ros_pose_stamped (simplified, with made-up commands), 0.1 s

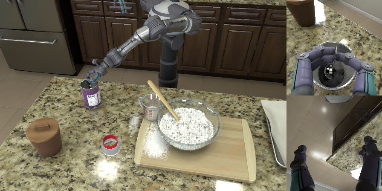R 275 -85 328, 0 0 -100, 0 100 0, 83, tips 0 -50 96, 8 49 97, -8 49 97. L 589 134 137, 90 0 -43, 0 -100 -1, 0, tips 0 5 84, 8 -3 85, -8 -3 85. Camera 882 1056 843, -41 -64 -65, -83 56 -3
right_pose: {position: {x: 0.2745, y: -0.0855, z: 0.3285}, orientation: {x: -0.001, y: 1.000, z: 0.000, w: 0.000}}
right_gripper: {position: 0.0832}
right_thumb: {thumb_x: 0.0000, thumb_y: -0.0498, thumb_z: 0.0961}
right_index: {index_x: 0.0076, index_y: 0.0490, index_z: 0.0969}
right_middle: {middle_x: -0.0076, middle_y: 0.0490, middle_z: 0.0969}
left_pose: {position: {x: 0.5890, y: 0.1337, z: 0.1370}, orientation: {x: -0.847, y: 0.004, z: -0.532, w: 0.004}}
left_gripper: {position: 0.0000}
left_thumb: {thumb_x: 0.0000, thumb_y: 0.0054, thumb_z: 0.0839}
left_index: {index_x: 0.0076, index_y: -0.0033, index_z: 0.0848}
left_middle: {middle_x: -0.0076, middle_y: -0.0033, middle_z: 0.0852}

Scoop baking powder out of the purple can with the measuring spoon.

right_pose: {position: {x: 0.2746, y: -0.0857, z: 0.3285}, orientation: {x: -0.001, y: 1.000, z: 0.000, w: 0.000}}
left_pose: {position: {x: 0.5886, y: 0.1259, z: 0.1396}, orientation: {x: -0.846, y: -0.013, z: -0.532, w: -0.023}}
left_thumb: {thumb_x: 0.0000, thumb_y: -0.0084, thumb_z: 0.0700}
left_index: {index_x: 0.0076, index_y: 0.0092, index_z: 0.0751}
left_middle: {middle_x: -0.0076, middle_y: 0.0108, middle_z: 0.0723}
